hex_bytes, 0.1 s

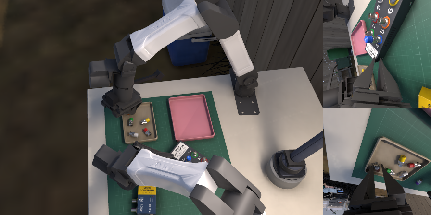R -99 877 591, -15 98 -15, 70 0 -71, 23. L 22 865 415, 36 63 69, -29 78 -56, 13. Camera 1719, 0 83 56, 100 0 0

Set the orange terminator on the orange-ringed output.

801800805800800800BFD800800800800800800D29
